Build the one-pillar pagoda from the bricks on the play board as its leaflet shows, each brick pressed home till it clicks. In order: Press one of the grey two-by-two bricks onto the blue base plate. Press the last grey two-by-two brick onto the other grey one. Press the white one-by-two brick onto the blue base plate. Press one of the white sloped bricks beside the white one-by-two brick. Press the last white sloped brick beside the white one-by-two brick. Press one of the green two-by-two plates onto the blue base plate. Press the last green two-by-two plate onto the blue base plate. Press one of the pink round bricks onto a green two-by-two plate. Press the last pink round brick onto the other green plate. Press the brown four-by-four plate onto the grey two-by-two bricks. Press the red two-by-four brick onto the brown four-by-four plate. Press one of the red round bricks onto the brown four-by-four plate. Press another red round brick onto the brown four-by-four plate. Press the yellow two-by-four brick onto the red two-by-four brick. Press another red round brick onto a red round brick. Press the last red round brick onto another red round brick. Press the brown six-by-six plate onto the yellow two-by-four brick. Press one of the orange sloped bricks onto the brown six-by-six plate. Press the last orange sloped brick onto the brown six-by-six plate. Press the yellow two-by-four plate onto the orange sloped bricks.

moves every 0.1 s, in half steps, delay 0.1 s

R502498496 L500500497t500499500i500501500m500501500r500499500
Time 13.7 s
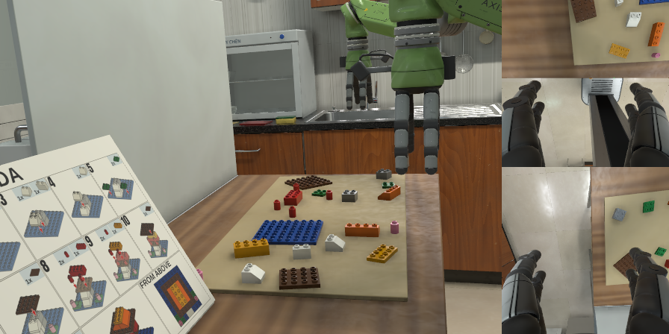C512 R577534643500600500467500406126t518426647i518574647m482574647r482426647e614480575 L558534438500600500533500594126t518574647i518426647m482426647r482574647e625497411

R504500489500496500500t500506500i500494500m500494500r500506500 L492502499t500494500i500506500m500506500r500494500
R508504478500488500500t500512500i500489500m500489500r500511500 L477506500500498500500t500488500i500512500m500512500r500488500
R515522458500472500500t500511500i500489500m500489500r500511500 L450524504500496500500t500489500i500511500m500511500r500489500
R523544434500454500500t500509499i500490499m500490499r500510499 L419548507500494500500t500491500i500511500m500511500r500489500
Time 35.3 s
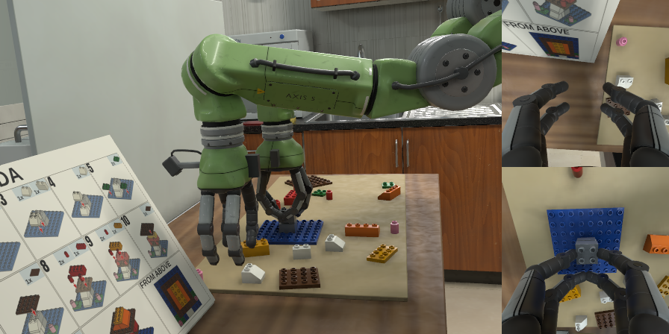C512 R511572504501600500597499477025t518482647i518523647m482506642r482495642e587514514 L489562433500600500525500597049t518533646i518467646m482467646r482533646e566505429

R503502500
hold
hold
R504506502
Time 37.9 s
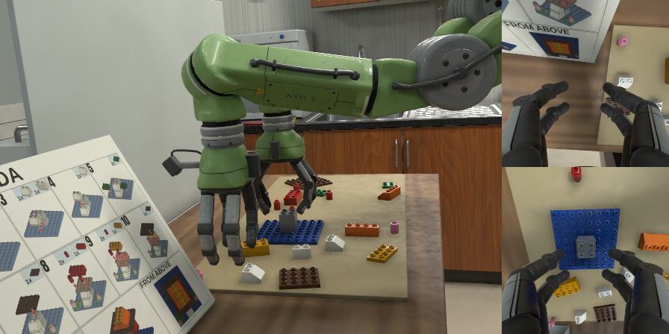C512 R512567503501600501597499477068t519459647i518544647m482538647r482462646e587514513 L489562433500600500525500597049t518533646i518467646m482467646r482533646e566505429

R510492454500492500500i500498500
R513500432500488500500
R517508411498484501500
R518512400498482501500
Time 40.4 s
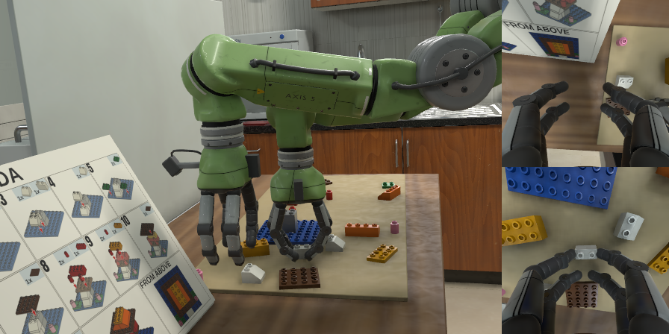C512 R516579470500600500600500496025t519481647i518522647m482504642r482493642e588511500 L489562433500600500525500597049t518533646i518467646m482467646r482533646e566505429

R503482500t500529485i500457477m500476484r500524485
R504474502500498500500t500528486i500459478m500477486r500523486
R505468509500490500500t500527487i500460479m500478487r500522487
R508464519500480500500m500479487
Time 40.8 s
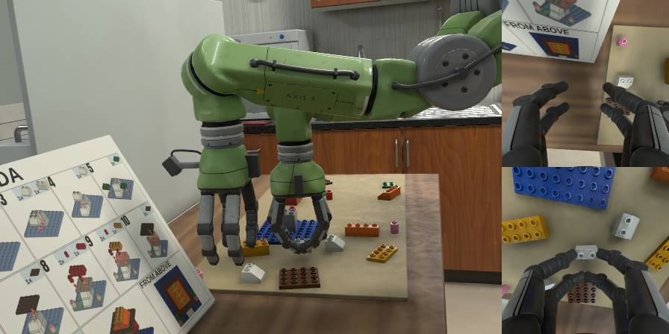C512 R516574471500600500600500499025t519482646i518523647m482504642r482494642e588512500 L489562432500600500525500597049t518533646i518467646m482467646r482533646e566505429

R510470535500460500500i500460480
R515478552500442500500t500526488r500521488
R518482569500424500500
R522484581502410499500
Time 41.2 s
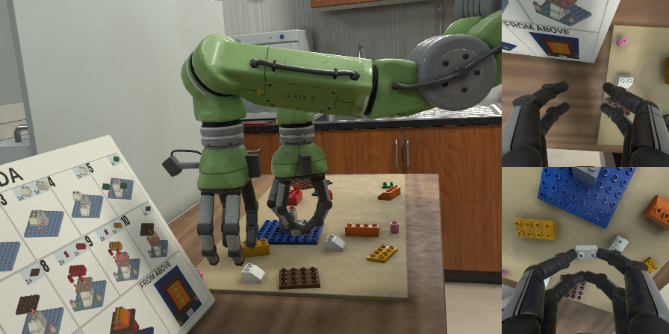C512 R519568482499600499592501540025t519482646i518523647m482504642r482494642e592516506 L489562433500600500525500597049t518533646i518467646m482467646r482533646e566505429

R524484583502406499500
R522486581502408499500i500461481m500480488
R519496574502418499500
R517508561502432499500
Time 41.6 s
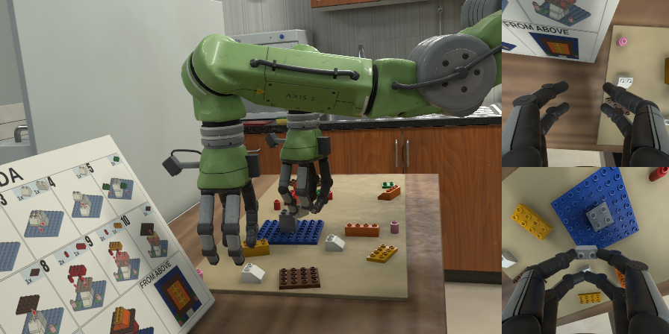C512 R523566499499600500547501588025t519482646i518523647m482504642r482494642e598520513 L489561433500600500525500597049t518533646i518467646m482467646r482533646e566505429

R512524541502454499500
R507536525500472500500
R504534512501486502500
R504524505
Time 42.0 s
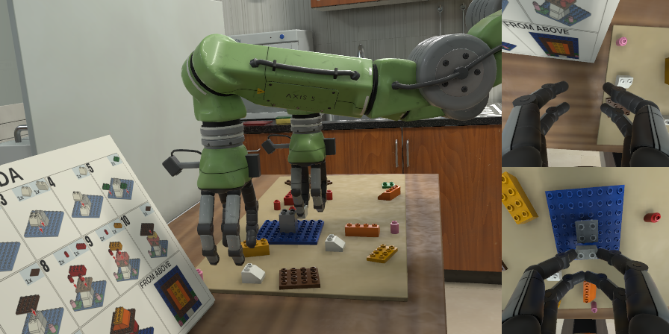C512 R525572505500600500524500597025t519482646i518523647m482504642r482494642e601522516 L489562433500600500525500597049t518533646i518467646m482467646r482533646e566505429

hold
R503502500
R503498500500500500500
hold
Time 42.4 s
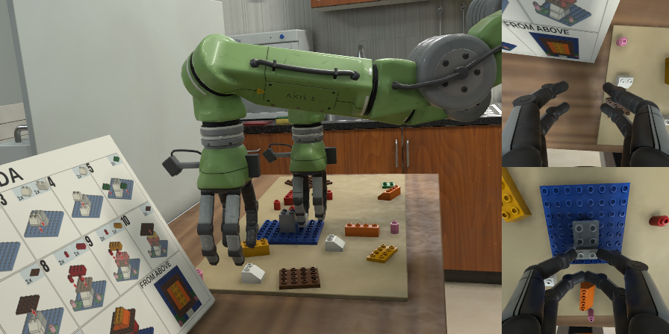C512 R525574505500600500524500597025t519482646i518523647m482504642r482494642e601522516 L489562433500600500525500597049t518533646i518467646m482467646r482533646e566505429

hold
R497502502
R492504503
R494506502500502500500
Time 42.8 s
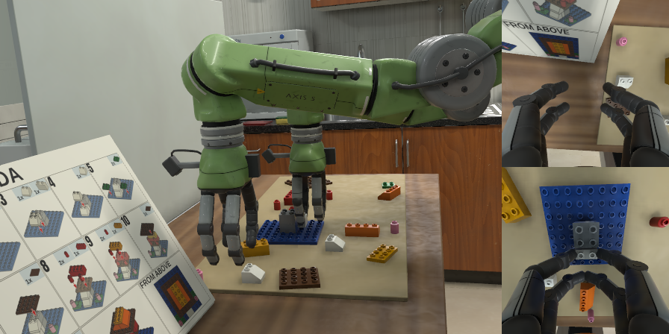C512 R524575505500600500524500597025t519482646i518523647m482504642r482494642e600521515 L489562433500600500525500597049t518533646i518467646m482467646r482533646e566505429

R497504502
R501506502
R504506502
R503504500
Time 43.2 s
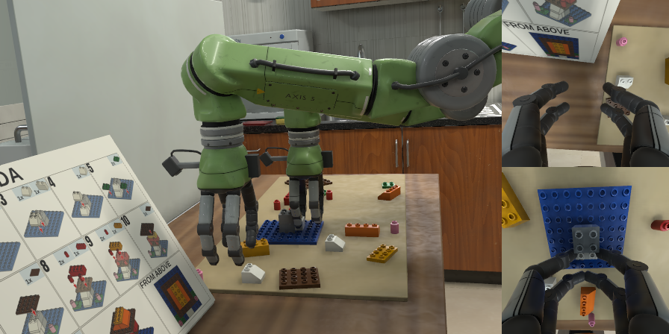C512 R523576505500600500524500597025t519482646i518523647m482504642r482494642e600521516 L489562433500600500525500597049t518533646i518467646m482467646r482533646e566505429

hold
hold
R503504500
R504510502
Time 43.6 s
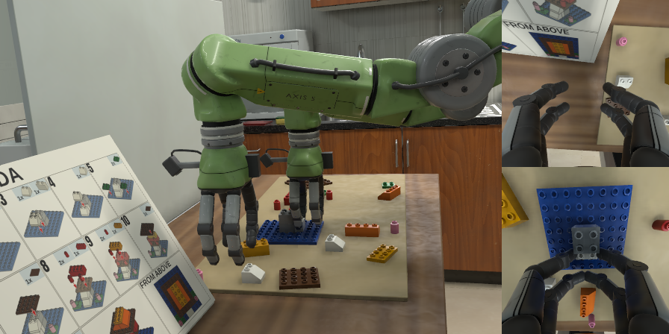C512 R523577505500600500524500597025t518482646i518523647m482504642r482494642e600521515 L489561433500600500525500597049t518533646i518467646m482467646r482533646e566505429

R506514501
R506514501
R504512502
R504510502
